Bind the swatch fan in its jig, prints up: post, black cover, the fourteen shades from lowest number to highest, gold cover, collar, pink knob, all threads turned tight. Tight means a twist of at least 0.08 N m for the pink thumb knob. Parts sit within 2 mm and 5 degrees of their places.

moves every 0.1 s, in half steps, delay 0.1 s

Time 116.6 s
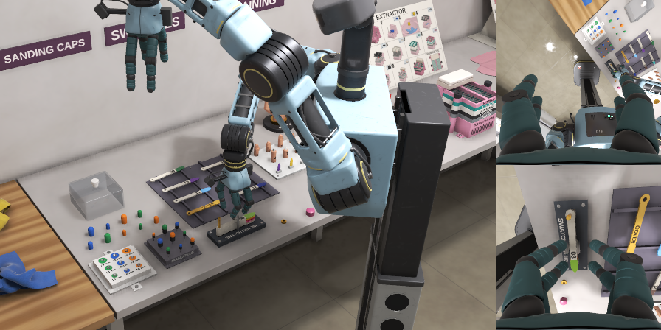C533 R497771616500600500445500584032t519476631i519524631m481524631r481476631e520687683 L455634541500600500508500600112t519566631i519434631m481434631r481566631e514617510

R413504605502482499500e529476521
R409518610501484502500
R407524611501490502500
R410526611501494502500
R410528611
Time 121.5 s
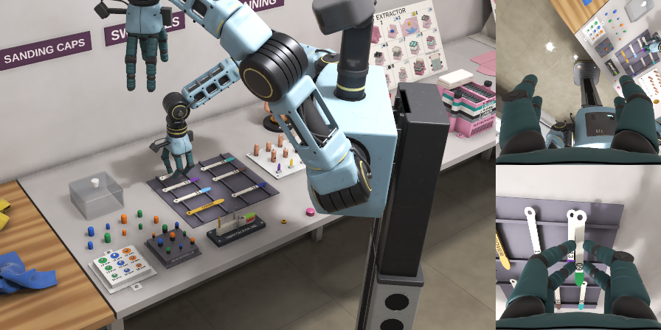C533 R456776665499600501437499578007t519490630i519513631m481513630r481490630e521684684 L455634541500600500508500600112t519566631i519434631m481434631r481566631e514617510

R591472390499504498500
R591472390498504496500
R589472391498504492500
R589470391498504488500
R588470392497504481500
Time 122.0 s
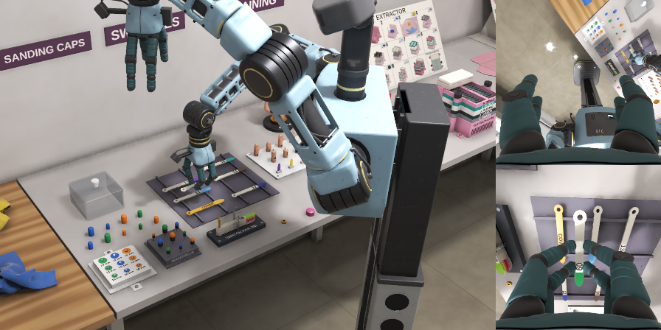C533 R472771646500600501439499579007t519490630i519513631m481513630r481490630e526682687 L455634541500600500508500600112t519566631i519434631m481434631r481566631e514617510

R588476392495504478500e464496479
R585486396496502475500
R576494405497502477500
R566500420497502481500
R550502437498502488500
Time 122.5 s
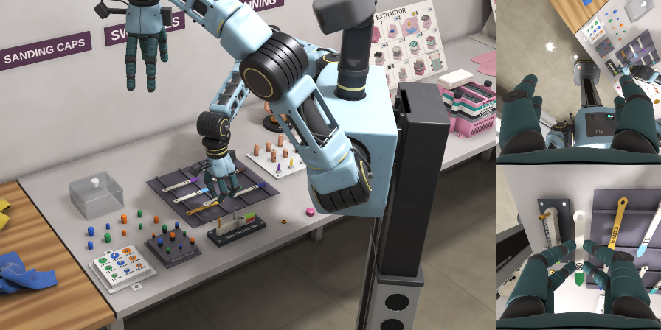C533 R491767622514599498441509581007t519490630i519513631m481513630r481490630e520682683 L455634541500600500508500600112t519566631i519434631m481434631r481566631e514617509

R536504456498502492500
R523502474
hold
hold
hold
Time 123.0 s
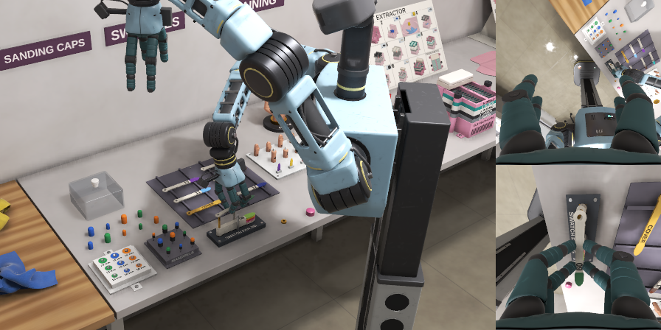C533 R498767614520598497443514581007t519490630i519513631m481513630r481490630e515684680 L455634541500600500508500600112t519566631i519434631m481434631r481566631e514617509

hold
hold
hold
R500500500
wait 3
R504502498
R504504498500498500500
R506506499
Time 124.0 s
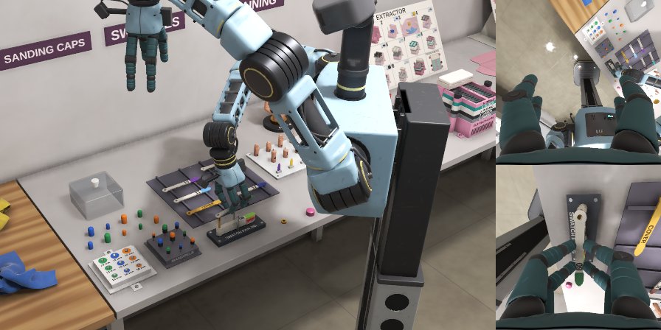C533 R498767614520598497443514581007t519490630i519513631m481513630r481490630e515684680 L455634541500600500508500600112t519566631i519434631m481434631r481566631e514617509

R504506500
R504506498
R504506498
hold
hold
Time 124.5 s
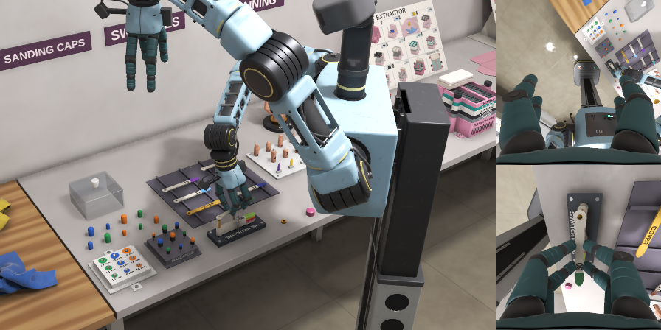C533 R498769614520598497442514581007t519490630i519513631m481513630r481490630e515684679 L455634541500600500508500600112t519566631i519434631m481434631r481566631e514617509

hold
hold
R499502498501504502500
R498506496503508501500
R498510496
R501516497501504502500
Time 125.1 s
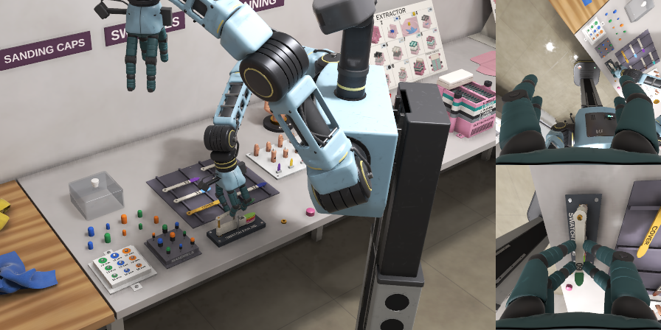C533 R498770613519598497444514582007t519490630i519513631m481513630r481490630e515685679 L455634541500600500508500600112t519566631i519434631m481434631r481566631e514617509

R504526500501498511500
R507536501502494521500
R509540500504494529500
R511538499504494534500
R508526498
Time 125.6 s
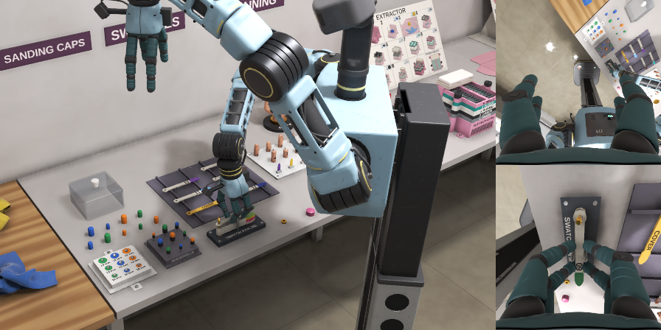C533 R499775613511599499442507581007t519490631i519513631m481513630r481490630e515687679 L455634541500600500508500600112t519566631i519434631m481434631r481566631e514617509

hold
hold
R502500499501500502500
hold
hold
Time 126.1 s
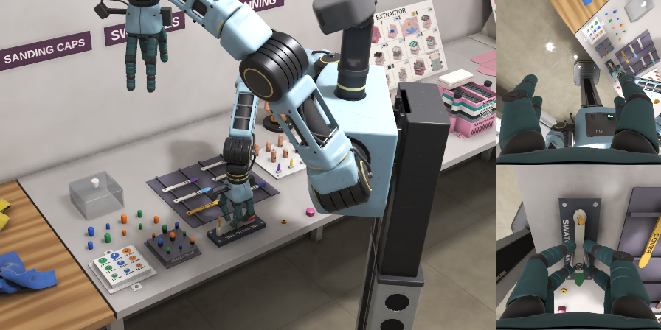C533 R499779613500600500441500581007t519490630i519513631m481513630r481490630e516689679 L455634541500600500508500600112t519566631i519434631m481434631r481566631e514617509

hold
Rt500505498i500492497m500492497r500507497
Rt500501500i500501500m500499500r500499500
Rt500498500i500502500m500502500r500498500
Rt500496500i500504500m500504500r500496500
Rt500487500i500510500m500511500r500490500
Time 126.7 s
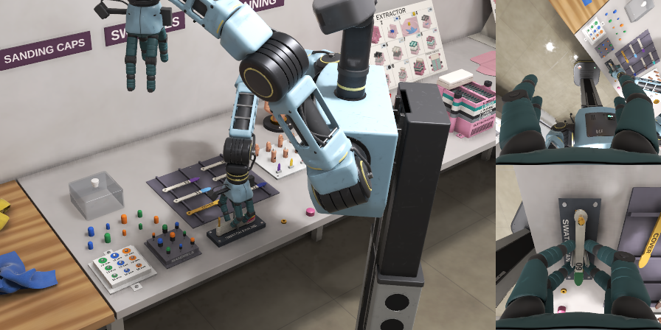C533 R499779613500600501441500581011t519489631i519516631m481514631r481488631e515689679 L455634541500600500508500600112t519566631i519434631m481434631r481566631e514617509

Rt500487500i500510500m500512500r500489500
Rt500491500i500506500m500506500
hold
hold
hold
hold
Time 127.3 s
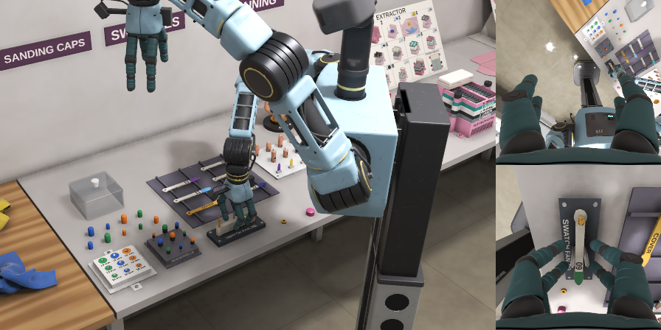C533 R499779613500600501441500581032t519476631i519524631m481524631r481476631e515689679 L455634541500600500508500600112t519566631i519434631m481434631r481566631e514617509

hold
R502490499
R502478499
R501458506
R500438516
R492436545
R485454583500502500500
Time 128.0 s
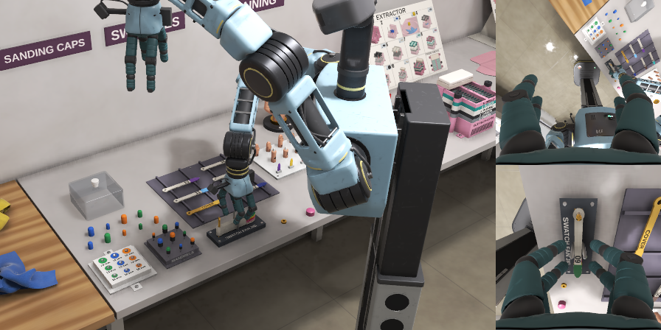C533 R499773614500600501441500581032t519476631i519524631m481524631r481476631e517686681 L455634541500600500508500600112t519566631i519434631m481434631r481566631e514617509

R481482614
R477506632
R476518637500502500500
R474524638
R476528637
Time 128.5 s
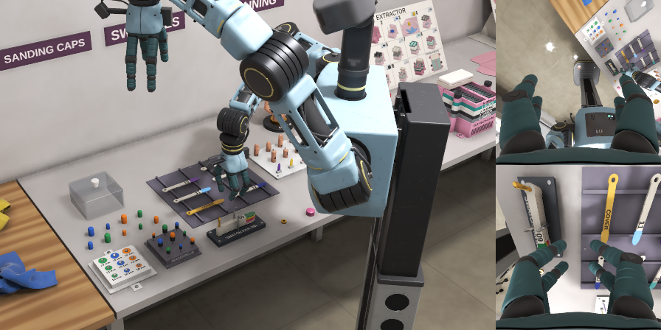C533 R495769636500600500441500581032t519476631i519524631m481524631r481476631e536681691 L455634541500600500508500600112t519566631i519434631m481434631r481566631e514617509

R476530637
R476530637
R476528637
R475528636
R475528636
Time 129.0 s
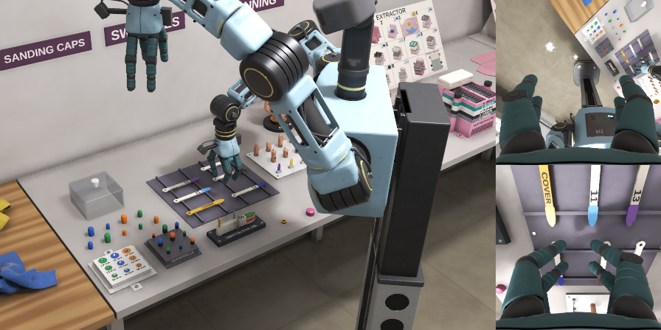C533 R489775664500600499442501581032t519476631i519524631m481524631r481476631e548681695 L455634541500600500508500600112t519566631i519434631m481434631r481566631e514617509

R477526628e491498500
R480524612
R484518590 L503500496
R487512566
R492506540
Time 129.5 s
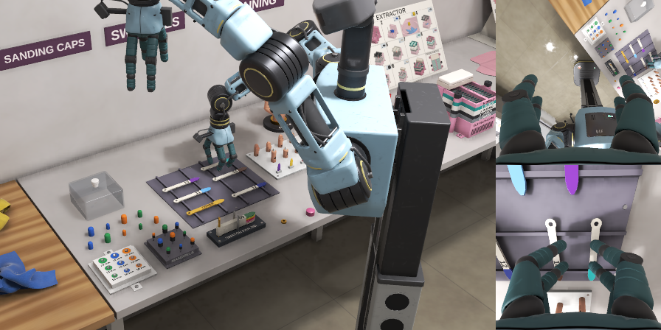C533 R485781689500600499442501581032t519476631i519524631m481524631r481476631e547681694 L455634541500600500508500600112t519566631i519434631m481434631r481566631e514617509

hold
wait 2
R502498499
hold
R502500499t500505500i500495500m500496500r500504500
R502506499
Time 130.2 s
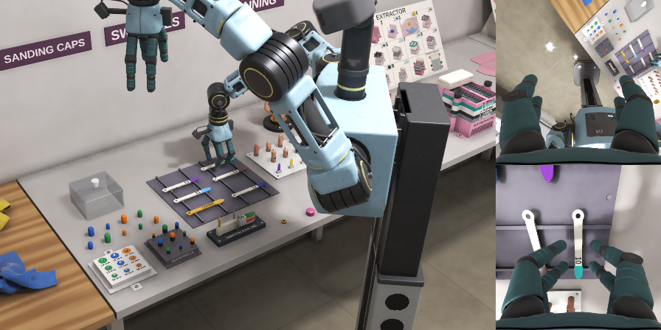C533 R484782695500600500442500581032t519476631i519524631m481524631r481476631e546682694 L455634541500600500508500600112t519566631i519434631m481434631r481566631e514617509

R502514499i500495500r500504500
R502518499t500504500i500495500m500496500r500504500
R502518499t500504500i500495500r500504500
R501512497t500504500i500495500m500496500r500504500
R501508497t500504500i500495500m500496500r500504500
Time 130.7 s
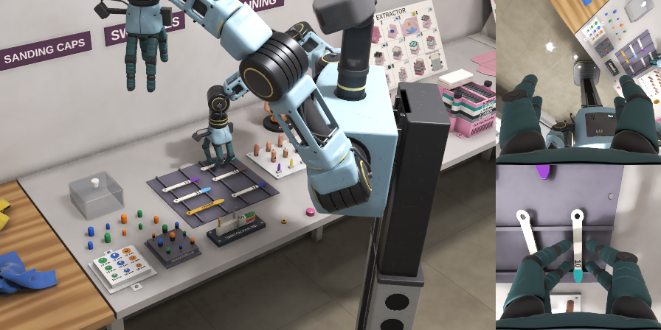C533 R484785695500600500442500581020t519482631i519518631m481519631r481481631e544682694 L455634541500600500508500600112t519566631i519434631m481434631r481566631e514617509

Rt500504500i500495500r500504500
Rt500504500i500495500m500496500r500504500
Rt500502500i500498500r500504500
R504498498t500499500i500500499m500496501r500504501
Rt500501499i500498499m500501500r500499500
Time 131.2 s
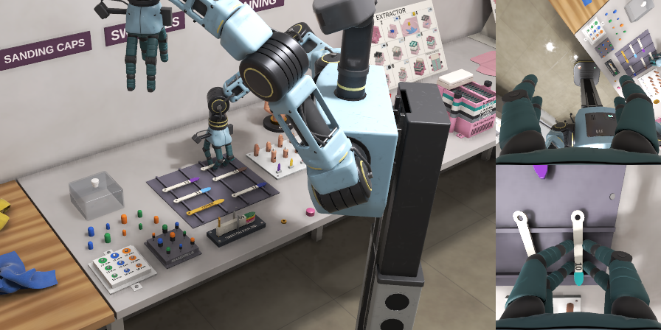C533 R484786695500600500442500581010t519487631i519513632m481514631r481487631e543683694 L455634541500600500508500600112t519566631i519434631m481434631r481566631e514617509

R504494498t500505498i500492497m500495498r500505498
R503484496t500510497i500486495m500489495r500511495
R502472490t500511496i500483493m500484493r500516493
R505460470m500486494
R510452447
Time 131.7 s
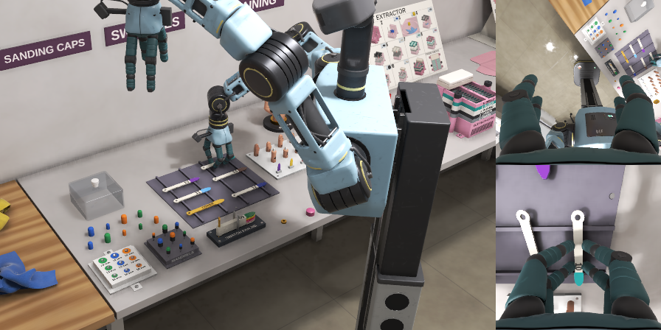C533 R484784695500600500442500581007t519489631i519512631m481512630r481489631e545682694 L455634541500600500508500600112t519566631i519434631m481434631r481566631e514617509

R518456415
R523464390
R525470373
R527472368500500500500
R528472365
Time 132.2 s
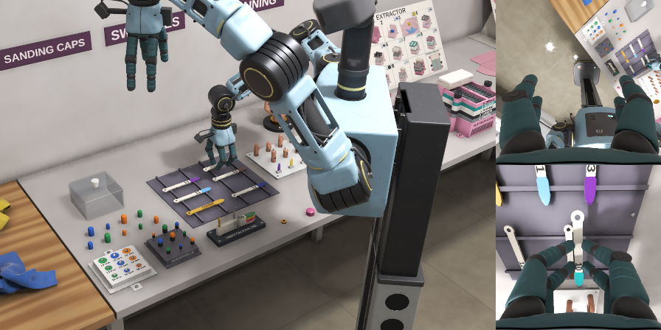C533 R487776678500600501442499581007t519489631i519511631m481512630r481489630e550681695 L455634541500600500508500600112t519566631i519434631m481434631r481566631e514617509

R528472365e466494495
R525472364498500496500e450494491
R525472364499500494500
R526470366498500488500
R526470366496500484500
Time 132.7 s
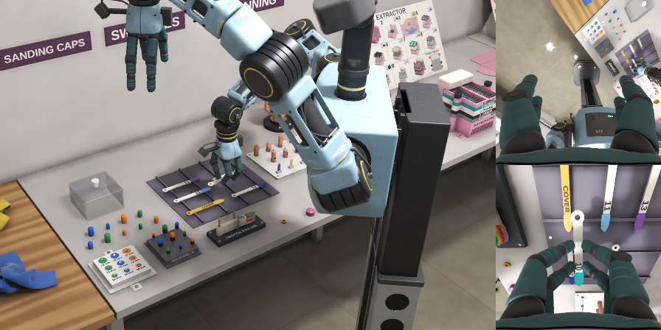C533 R492771651501600501442500581007t519489631i519511631m481512630r481489630e543680694 L455634541500600500508500600112t519566631i519434631m481434631r481566631e514617510

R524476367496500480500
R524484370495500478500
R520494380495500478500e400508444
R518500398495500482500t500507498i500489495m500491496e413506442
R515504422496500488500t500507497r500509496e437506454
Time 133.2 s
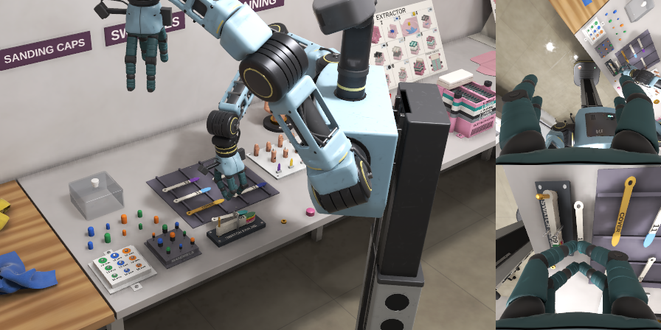C533 R496767627512599499442508581000t519493629i519505629m481507628r481495628e523681686 L455634541500600500508500600112t519566631i519434631m481434631r481566631e514617510

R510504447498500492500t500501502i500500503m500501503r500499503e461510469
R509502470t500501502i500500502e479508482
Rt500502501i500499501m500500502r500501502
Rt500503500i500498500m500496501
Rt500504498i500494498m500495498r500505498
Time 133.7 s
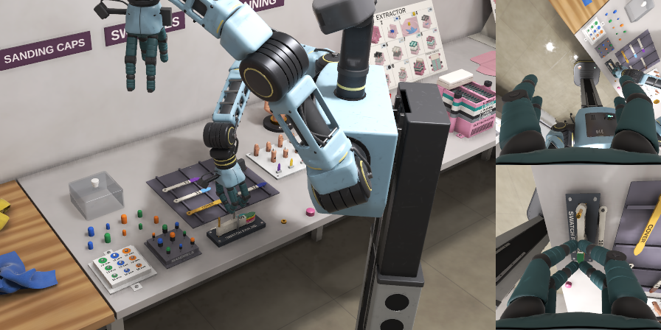C533 R498768614520598498443513581000t519493632i519507631m481508631r481493631e514682679 L455634541500600500508500600112t519566631i519434631m481434631r481566631e514617509

Rt500505498i500493497m500494497r500505497
R497500499501488502500i500492497m500495497r500506497
R488500502501460506500
R474500507500432509500
R456500512502414512500t500504498i500494497r500505498
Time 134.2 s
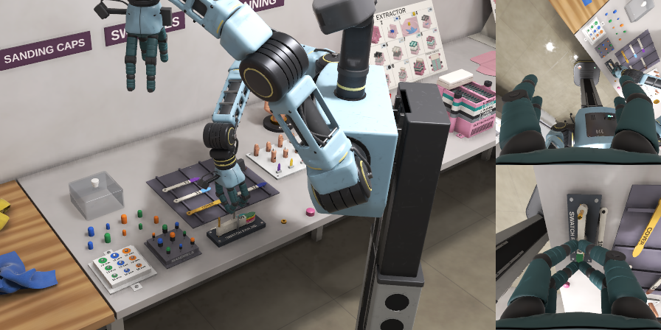C533 R498768614520598498440513579000t519494631i519506631m481507631r481494631e514682679 L455634541500600500508500600112t519566631i519434631m481434631r481566631e514617509

R442500515500406513500
R432500518500404513500
R432508518500404513500t500503498e483484484
R445526516501404515500m500496498
R461544512502414512500
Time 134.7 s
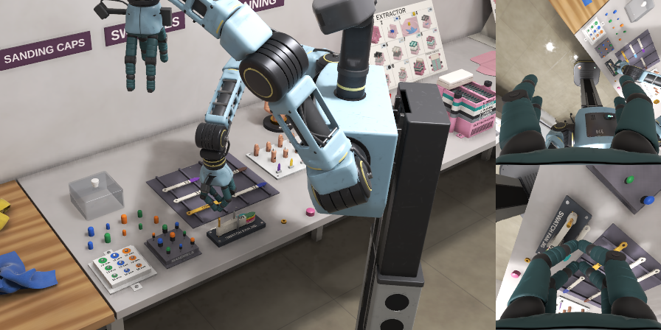C533 R486768617508599508403506524000t519494631i519506631m481507631r481494631e510680675 L455634541500600500508500600112t519566631i519434631m481434631r481566631e514617509

R479558507502442508500t500503499i500495498r500504498
R490560503
R498552501
R502536499
R504520498
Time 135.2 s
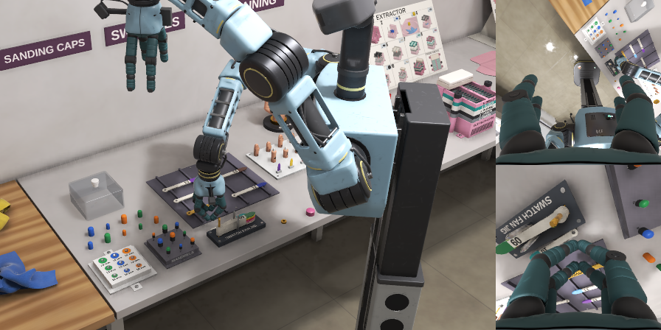C533 R480778619499599510401501486000t519493631i519506631m481507631r481494631e507683672 L455634541500600500508500600112t519566631i519434631m481434631r481566631e514617509

R504508498499500503500
hold
Ri500496497m500496498
Rt500502498
Ri500496498
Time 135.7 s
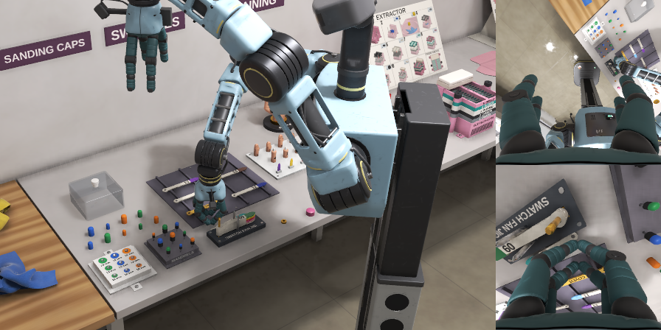C533 R480781619498599510401500486000t519493631i519506631m481507631r481494631e507685672 L455634541500600500508500600112t519566631i519434631m481434631r481566631e514617509

hold
Rt500502499m500497498
hold
Rr500503498
R501506502m500496499
R501514502
R503520501
R502522499
R502518499
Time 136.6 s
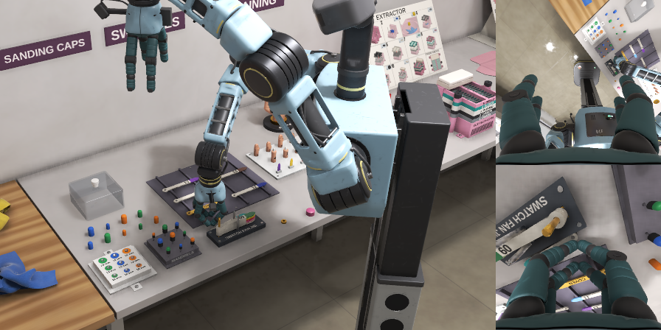C533 R480783619498599510401500486000t519493630i519506630m481507630r481494630e507686671 L455634541500600500508500600112t519566631i519434631m481434631r481566631e514617509

R504514498
R504510498
R504508498
R502506499
Rt500509496i500486492m500486493r500514493
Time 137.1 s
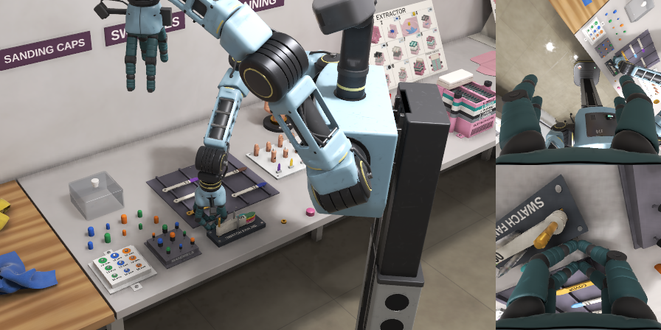C533 R480786619498599510401500486000t519493630i519506631m481507631r481494630e507687670 L455634541500600500508500600112t519566631i519434631m481434631r481566631e514617509

R498504501t500518489i500473480m500473481r500528481
R496504505t500524483i500465470m500465471r500535471
R493504508502502499500t500519488i500471478m500471478r500529478
R492502511502504499500t500512493i500479486m500480486r500521486
R491502514t500492503i500505502m500504502r500496502
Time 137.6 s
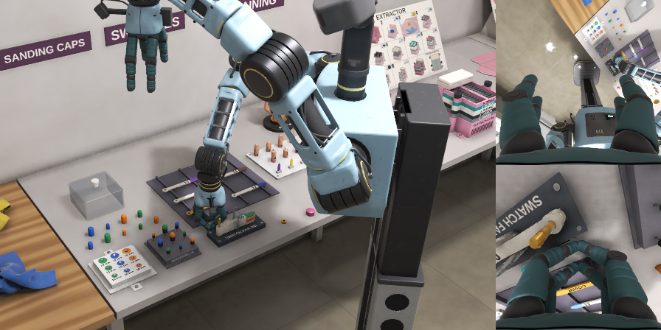C533 R480787619499600510401500486000t518495628i519504629m481505629r481496629e507688670 L455634541500600500508500600112t519566631i519434631m481434631r481566631e514617509

R492502515501504502500t500496503i500503502m500501502r500498502
R492502515i500501502r500499502
R492504515501504502500m500498501
Rt500500501i500498500r500502500
R496504509t500501501
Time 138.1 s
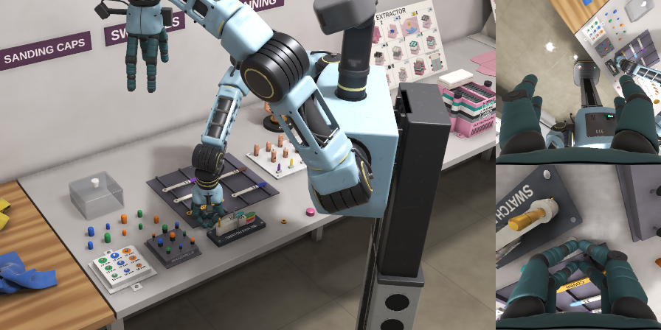C533 R478786622499599510401500488000t518493630i519507632m481507632r481493632e507687671 L455634541500600500508500600112t519566631i519434631m481434631r481566631e514617509

R500502504
R501498502t500502501i500498499m500498499r500503499
R504490498t500506497i500484492m500484492r500516492
R504482498t500516490i500470480m500469480r500530480
R504472495t500522485i500463472m500463472r500537472
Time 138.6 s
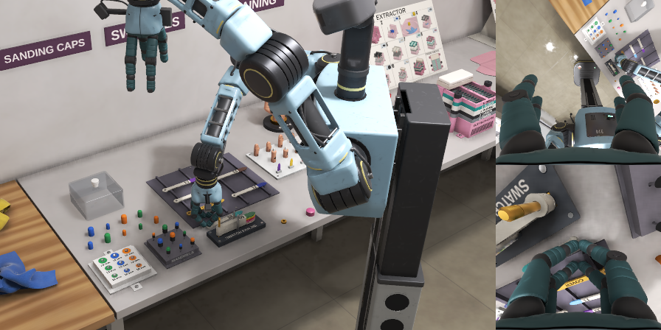C533 R478786622499599510401500489000t518494631i519507631m481506631r481494631e508687672 L455634541500600500508500600112t519566631i519434631m481434631r481566631e514617510

R504466495t500515490i500472481m500471480r500529480
R504470498t500508495i500481489m500481488r500520488
Rt500501499i500491495m500490495r500510495
Rt500498501i500498499m500497498r500503498
Rt500498501i500499499m500497498r500503498
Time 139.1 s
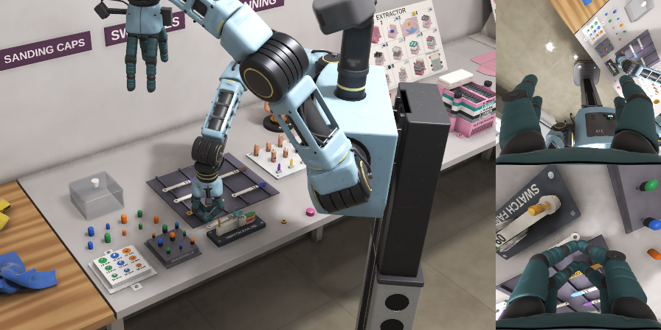C533 R478781622498599510401500489000t518494629i519505630m481505631r481495631e509684673 L455634541500600500508500600112t519566631i519434631m481434631r481566631e514617509

Rt500499500r500503498
hold
R504498500500510500500m500497498r500503498
R510498502496536502500t500496500i500504500m500503499r500497499
R518496504495562503500t500491501i500511501m500511500r500489500
R527496508492578502500t500490501i500514501m500514501r500486501
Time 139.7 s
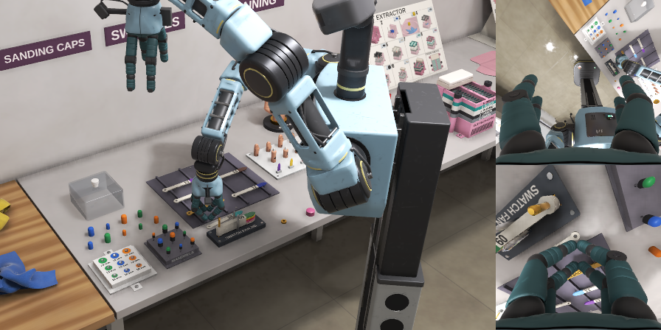C533 R479780622499599510400500495000t518490630i519506630m481507631r481493630e509684674 L455634541500600500508500600112t519566631i519434631m481434631r481566631e514617509

R536498513490584503500t500494501i500510501m500511501r500490501
R542502514490586503500m500505500e538506534
R543506513491588505500m500501500r500499500e539508531
R541512512491588505500t500501500m500499500e536510526
R532516510493578504500i500499500r500501500
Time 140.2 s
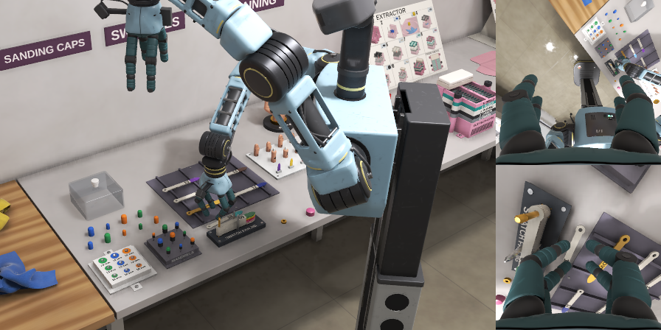C533 R485781625501600504414499551021t518481631i519518631m481519631r481481631e516686680 L455634541500600500508500600112t519566631i519434631m481434631r481566631e514617509

R524516507496552500500
R515514503m500499500
R508508502500510500500r500501500
hold
Rt500501500m500499500r500501500
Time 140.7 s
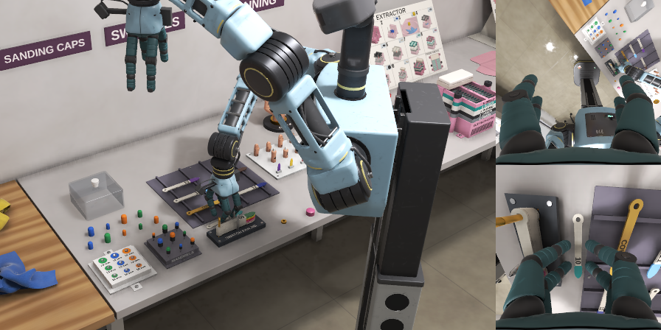C533 R490784626500600500437500578019t518482631i519517631m481518631r481482631e520688683 L455634541500600500508500600112t519566631i519434631m481434631r481566631e514617509

Rr500501500
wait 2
R503498496500506500500t500502500i500496499m500497499r500503499
R503500494500510500500t500508497i500486495m500487495r500513495
R503506494500510500500t500503499i500494498m500494498r500506498
R503512496t500509496i500486494m500486494r500514494
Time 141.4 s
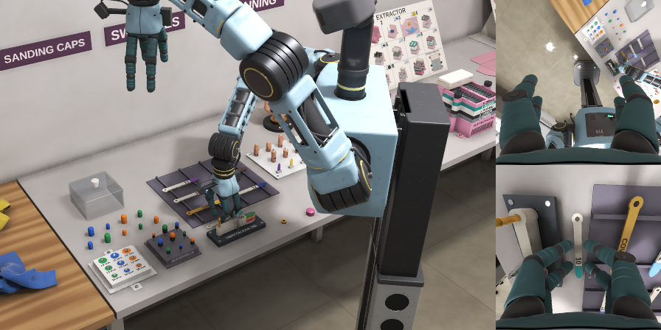C533 R490784626500600500439500579015t518484631i519516631m481516631r481484631e520688683 L455634541500600500508500600112t519566631i519434631m481434631r481566631e514617509

R502514499t500500501i500500501m500500501r500500501
R502514499t500505499i500492498m500493498r500507498
R502512499t500495503i500509504m500507504r500493504
R504510498m500507503r500493503
hold
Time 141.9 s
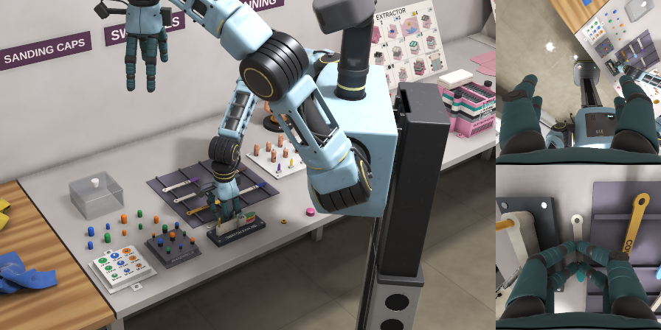C533 R490786626500600500441500581000t518490629i519506628m481507629r481493629e520690682 L455634541500600500508500600112t519566631i519434631m481434631r481566631e514617509

Ri500504501
R502500499
Rm500504501
hold
Rm500504501
hold
Rt500499500m500505501
Rt500505500i500495500m500498501r500505500
Rm500497501
